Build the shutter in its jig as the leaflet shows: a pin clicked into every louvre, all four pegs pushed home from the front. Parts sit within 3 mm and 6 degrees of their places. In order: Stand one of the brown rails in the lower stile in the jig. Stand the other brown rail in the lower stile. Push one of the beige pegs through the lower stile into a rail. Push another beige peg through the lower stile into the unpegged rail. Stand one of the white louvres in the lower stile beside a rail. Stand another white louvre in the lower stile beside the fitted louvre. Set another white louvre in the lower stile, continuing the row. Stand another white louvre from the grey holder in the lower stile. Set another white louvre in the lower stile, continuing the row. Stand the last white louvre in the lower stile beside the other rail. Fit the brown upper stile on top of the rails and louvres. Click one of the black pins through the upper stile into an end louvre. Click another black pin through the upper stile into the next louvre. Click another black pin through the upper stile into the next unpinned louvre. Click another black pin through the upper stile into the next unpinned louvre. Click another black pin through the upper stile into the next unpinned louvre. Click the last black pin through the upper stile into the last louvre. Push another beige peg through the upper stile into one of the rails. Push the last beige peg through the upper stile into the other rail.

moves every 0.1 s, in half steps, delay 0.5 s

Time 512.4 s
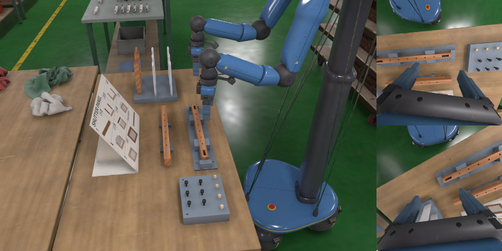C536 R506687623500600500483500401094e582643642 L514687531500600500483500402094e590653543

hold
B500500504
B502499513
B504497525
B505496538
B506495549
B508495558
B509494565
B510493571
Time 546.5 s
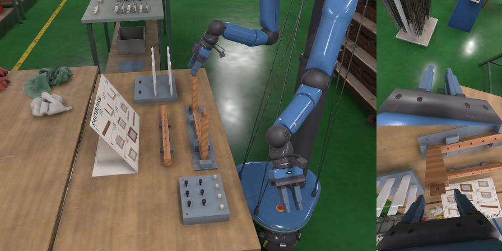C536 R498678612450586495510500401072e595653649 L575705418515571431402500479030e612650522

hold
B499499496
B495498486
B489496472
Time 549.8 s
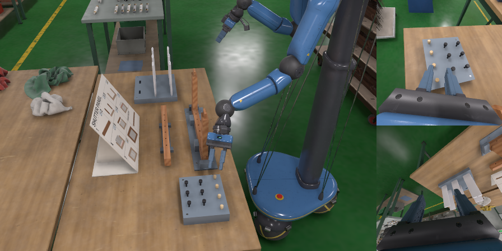C536 R537669683453586518464500407072e637654673 L519720482482570431403499525030e598649553

hold
hold
L500508500501498498500
L500520500
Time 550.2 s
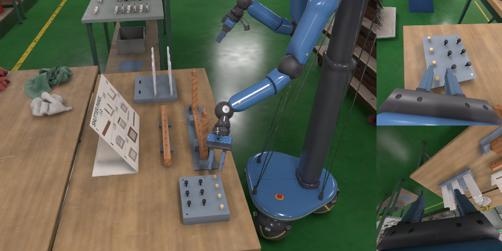C536 R537669683453586518464500407072e637654673 L519722482482570431403499525030e597649552

L499530502
L499536502
L498530499
L500520500
L500510500
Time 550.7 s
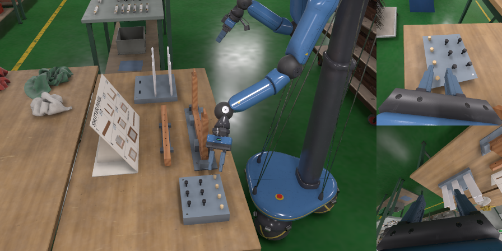C536 R538669683453586518464500407072e637654673 L519723482483571431403500524030e596649552

hold
L500500500
L500500500500500500470
hold
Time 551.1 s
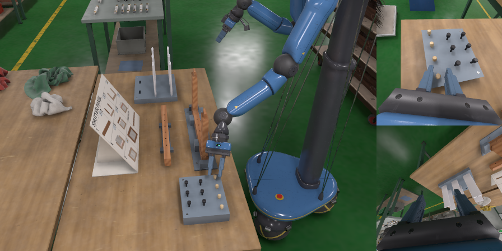C536 R537669683453586518464500407072e637654673 L519730482483571431403500524030e592647550

hold
hold
hold
hold
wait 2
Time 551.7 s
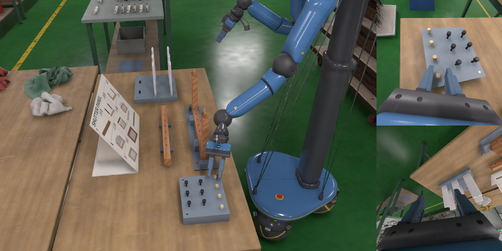C536 R537669683453586518464500407072e637654673 L519731482483571431403500524030e591646550

L502486501
L502472501
L502452501
L505440504502498501500
L523460518508492507500
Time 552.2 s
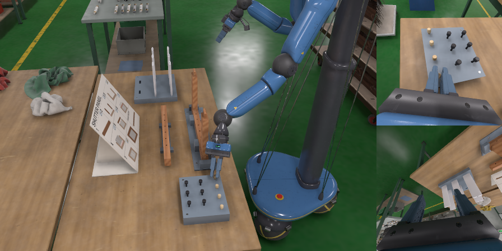C536 R537669683453586518464500407072e637654673 L519731482483571431403500524011e591646550

L543486532516486515500
L552504542519482518500
L553512546521480519500
L549514551521480519500
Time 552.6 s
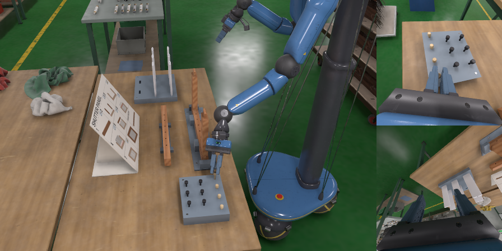C536 R537670683453586518464500407072e637654673 L519725482483571431403500524011e595648552

L541512550519480518500
L532510545516484515500
L523508541515486512500
L522508547516484513500
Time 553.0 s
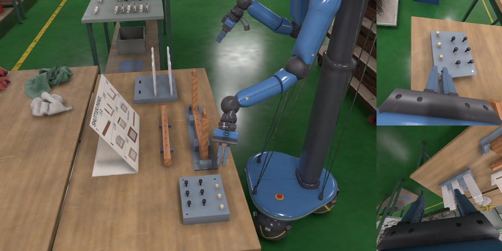C536 R537669683453586518464500407072e637654673 L527720489482576437402489514011e607652557

L525508557518482515500
L522508560517482517500
L516506558518484515500
L511506554516484513500
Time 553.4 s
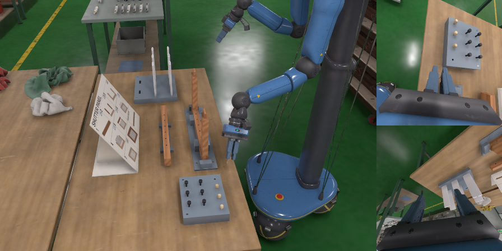C536 R537669683453586518464500407072e637654673 L536722500480582446403475498011e619654562

L509506553515484512500
L508506563518484515500
L505506571519482516500
L503506563518482515500
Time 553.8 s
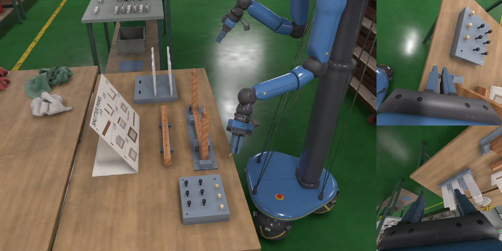C536 R537669683453586518464500407072e637654673 L541724511477586454408465481011e628655566

L502506556515484512500
L498504559515484512500
L496504567518482515500
L493506572519482516500
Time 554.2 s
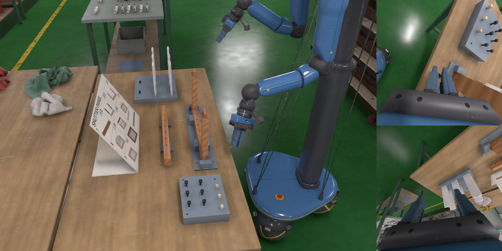C536 R537669683453586518464500407072e637654673 L543725524473588462416459466011e634654567

L492508572518482515500
L490506565516484515500
L490506558515486512500
L485506565516484513500
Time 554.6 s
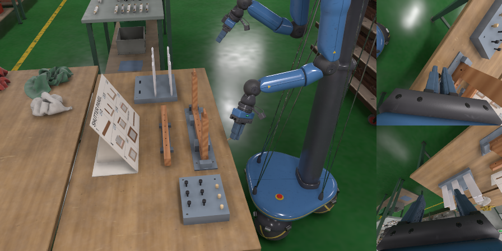C536 R538669683453586518464500407072e637654673 L544726538468589468426456450011e639654567

L482506574518480515500
L483508571518482515500
L483508560516484515500
L484508558516484513500
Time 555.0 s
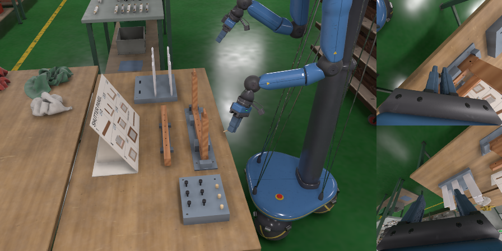C536 R537669683453586518464500407072e637654673 L542728554461589475440455434011e641653564

L481506561516484513500
L478508567518482515500
L477512570518480515500
L478510562516484515500
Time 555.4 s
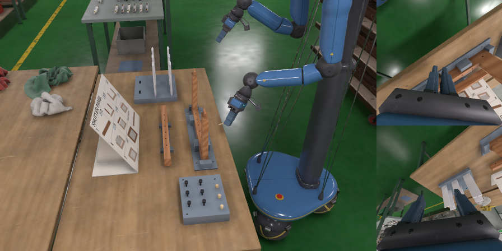C536 R537669683453586518464500407072e637654673 L539729569455587480454458422011e639654562

L480510550515486512500
L480512552516484513500
L474512561518480515500
L473516565519478518500
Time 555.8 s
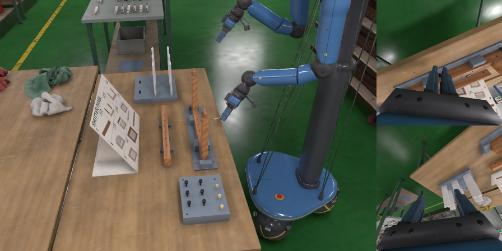C536 R537669683453586518464500407072e637654673 L534731583448584484470464412011e633654562

L471518564521478519500
L471518559521480517500
L473516552518484514500
L475510531512490509500
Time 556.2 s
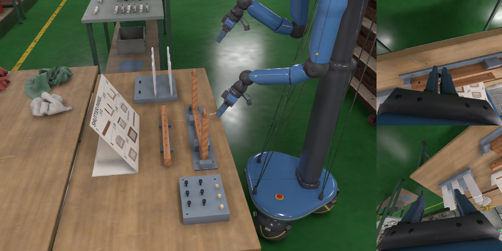C536 R537669683453586518464500407072e637654673 L529734595441580486485472405011e626655565

L477504510505494504500
L487500499
L494498500
hold
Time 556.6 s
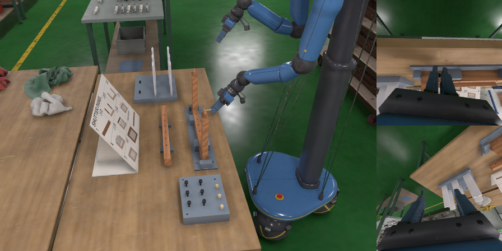C536 R537669683453586518464500407072e637654673 L523738609433573487504486401011e615654573

L500500500
hold
hold
hold
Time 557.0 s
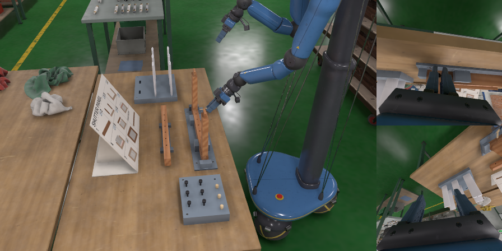C536 R537670683453586518464500407072e637654673 L518739614430571487510491401011e609652579

L498500499
L496500500
L491500501
L489500500
L489500500
L489500500
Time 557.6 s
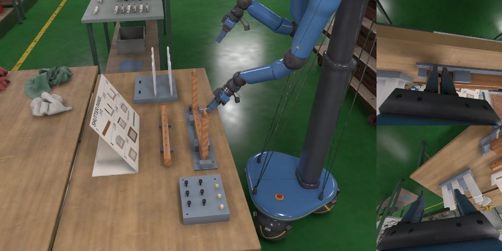C536 R537669683453586518464500407072e637654673 L518739614430571487510491401011e609652579

L489500500
L489498500
L489498500
L490500498
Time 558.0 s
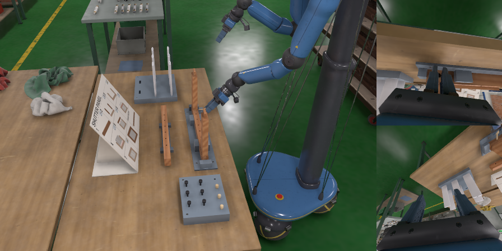C536 R537669683453586518464500407072e637654673 L516739614430571487510491401011e608652580

L490500498
L488500498
L488500498
L489498500
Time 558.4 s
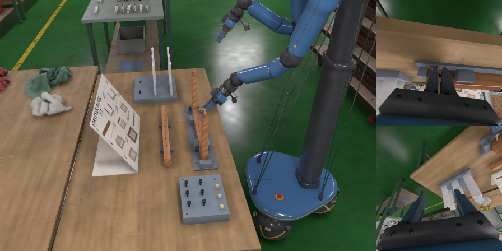C536 R537669683453586518464500407072e637654673 L514739614430571487510491401011e606651581

L489498500
L490500498
L490500498
L489498500
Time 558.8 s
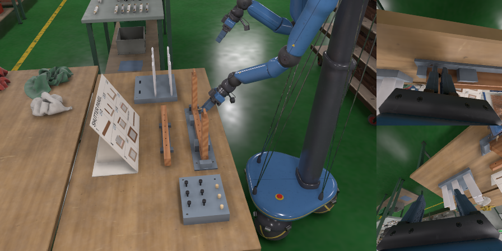C536 R537669683453586518464500407072e637654673 L512740613430571487510491401011e603650582

L490498498
L500500500
hold
hold
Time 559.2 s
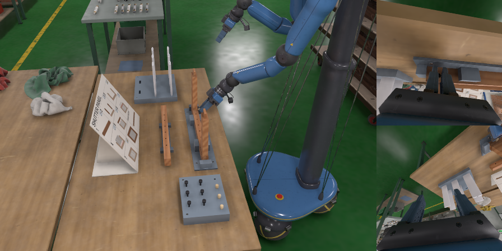C536 R537669683453586518464500407072e637654673 L509740613431571487510491401011e601649583

hold
hold
hold
L500500500500500500513
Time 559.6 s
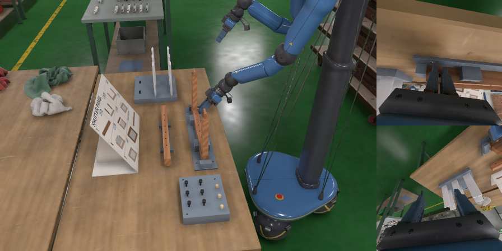C536 R538669683453586518464500407072e637654673 L508739613431571487510491401011e600649584

hold
L501500498
hold
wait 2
L513500501
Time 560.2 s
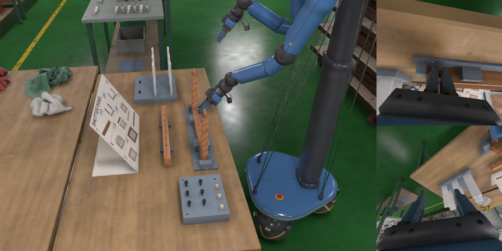C536 R537669683453586518464500407072e637654673 L508739613430571487510491401011e600649584

L528498500500502500506
L544494491497504497500
L551490475492508493500
L543486450485516488500
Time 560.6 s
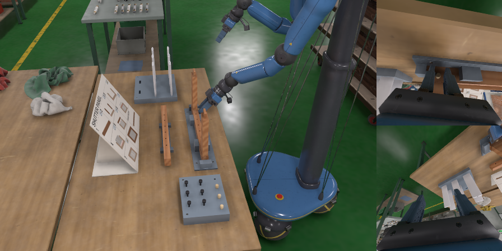C536 R537669683453586518464500407072e637654673 L508739613430571487510491401024e600649583

L529482430481520484500
L523480423479522481500
L521482424479522481500
L517486434481520484500
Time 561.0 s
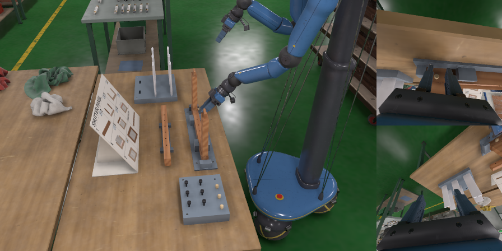C536 R537670683453586518464500407072e637654673 L513739612431571487508490401030e606651580

L515490444484516487500
L516490442484516487500
L516490437484518485500
L516492431482518485500
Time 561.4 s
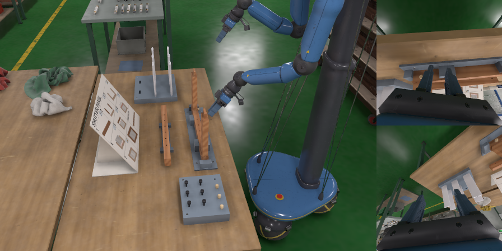C536 R538669683453586518464500407072e637654673 L521735598438577487493478403030e619654569

L515492429481518484500
L514494437482518485500
L510494446485516488500
L511494438484516487500
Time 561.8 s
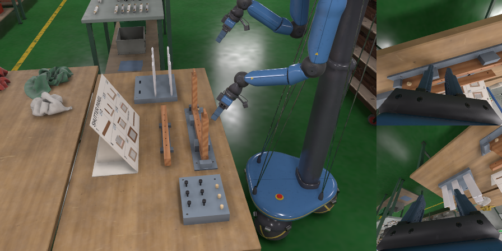C536 R537669683453586518464500407072e637654673 L525733585445582485476467409030e626655565

L513494428481518484500
L512496430482518485500
L510496435484516485500
L509496439484516487500
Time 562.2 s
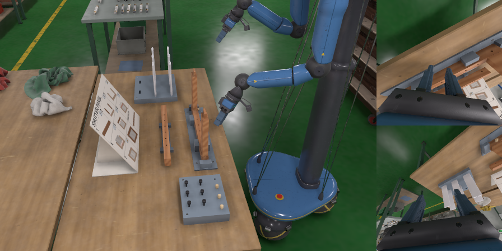C536 R537669683453586518464500407072e637654673 L528731570453586481459460418030e630654564

L506496440484516487500
L506498434482518485500
L505496427481520484500
L502496434482516485500
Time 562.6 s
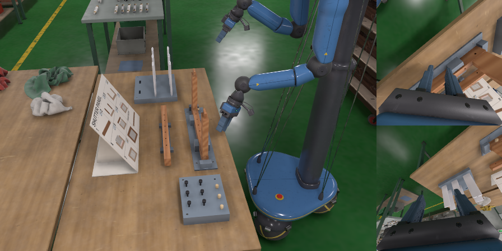C536 R537669683453586518464500407072e637654673 L531730555460588476444456430030e631654565

L503498443484514485500
L502498439484516485500
L499496431482518485500
L499496431481518484500
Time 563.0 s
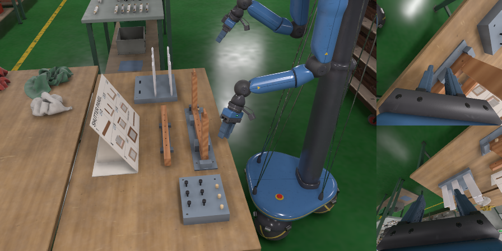C536 R537669683453586518464500407072e637654673 L533729541466589470431455444030e629654565

L496494434482518485500
L495496440484516487500
L494496444485514488500
L493494440484516485500
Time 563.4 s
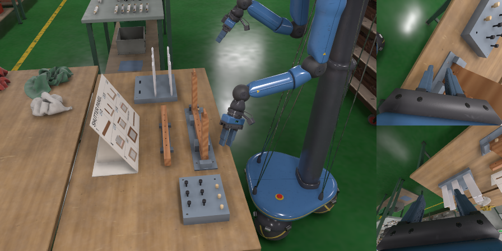C536 R537669683453586518464500407072e637654673 L533729527472589463419458459030e625655565

L489492429481520484500
L489494436482518485500
L489494446484514485500
L487492446484516485500
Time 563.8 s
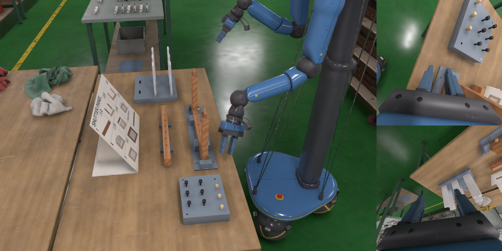C536 R537669683453586518464500407072e637654673 L532728512476586455410463476030e619654563

L483488440482518485500
L478488434481518484500
L474486430481520482500
L473484432481520482500
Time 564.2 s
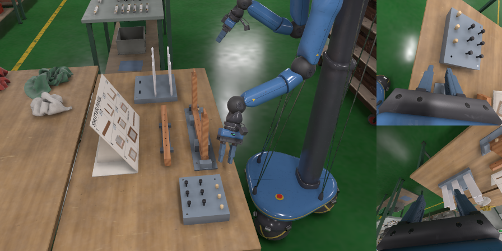C536 R537669683453586518464500407072e637654673 L530727498480583448404472493030e612653559

L474486440482518485500
L482490459487512489500
L488492476492508493500
L495496490
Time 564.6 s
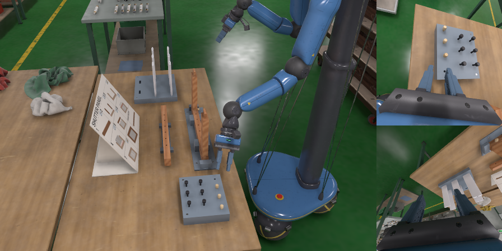C536 R537669683453586518464500407072e637654673 L526725484482577439402484509030e604651554

L500498496
hold
L500498500498500499500
hold
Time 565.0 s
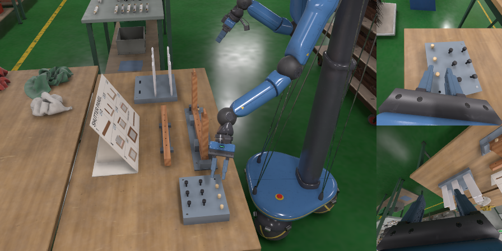C536 R537669683453586518464500407072e637654673 L521722471482572433403498523030e594647547

hold
hold
L500508500
L502518501
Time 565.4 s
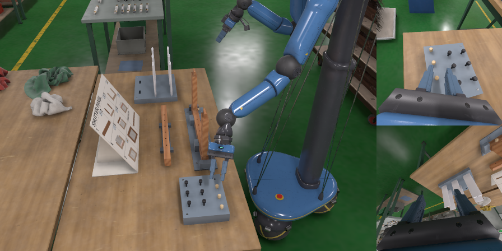C536 R537669683453586518464500407072e637654673 L520722470482571432403499525030e593646546

L501528498
L499534497
L500530500
L499520502
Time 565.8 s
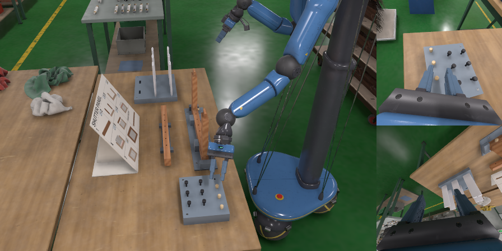C536 R537669683453586518464500407072e637654673 L520722470482570431403500525030e593646546

L499510502
L500504500
hold
hold
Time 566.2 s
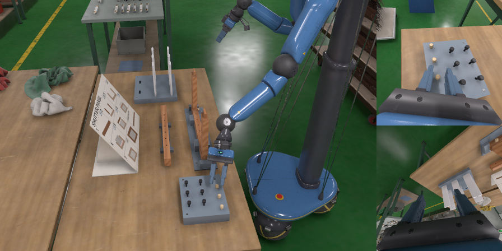C536 R537669683453586518464500407072e637654673 L520729470482570431403500525030e589644544

L500498500502500501470
hold
hold
hold
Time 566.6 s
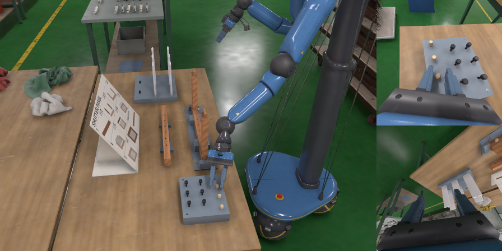C536 R537669683453586518464500407072e637654673 L520731470482570431403500525030e587643543

hold
hold
hold
hold
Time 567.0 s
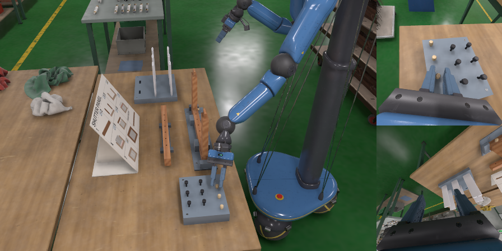C536 R537669683453586518464500407072e637654673 L520731470482571432403499525015e587643543

R502500507500504500460 L502488501
R502500516500510500460 L500472500
R504502529500518500460 L500450500
R506502541500526500465 L503438503502498501500
R508504550500532500500 L510456513508490507500
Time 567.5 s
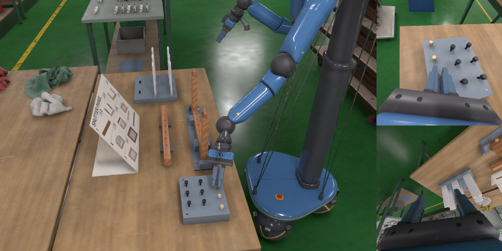C536 R537669683453586518464500407072e637654673 L520731470482571432403500525011e587643543

R509504555500534500500 L516480519514482514500
R509504555500536500500 L519498522519478518500
R507504554500536500500 L520504525521478517500
R507504554500536500500 L520506527521478517500
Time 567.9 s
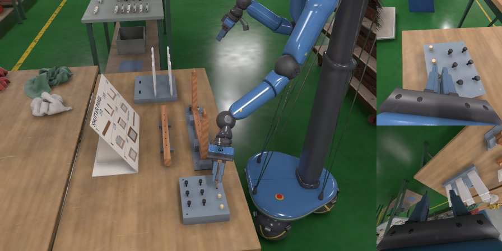C536 R538670688455586523455500411043e636654673 L520723470482571432403499525011e592646545

R509504553502536501500 L515506527519480516500
R509502553502536501500 L514506525516482515500
R509502555500536500500 L509504521513484511500
R509504553501534498500 L510506523516484513500
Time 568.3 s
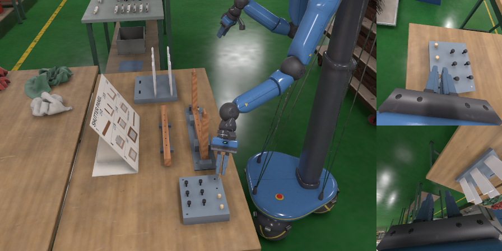C536 R540671700463587533433500426030e634654672 L524719475483577438401487511011e599649549

R508504552501534498500 L511506528519482516500
R510504553500536500500 L513506528518480515500
R510504551500536500500 L511506528516480513500
R510504551500536500500 L508504524516484513500
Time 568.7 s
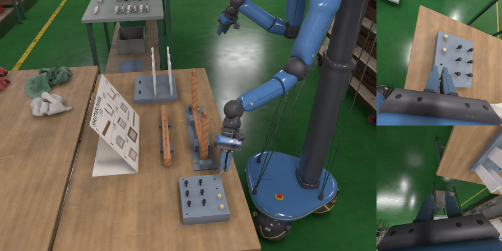C536 R542672712473586543415500447030e629654672 L527720480482583447403475493011e603651551

R510504551500534500500 L508504524514484514500
R509502553502534501500 L509506527516482515500
R510502551500536500500 L507508531519480516500
R510504551500536500500 L506508528518482515500
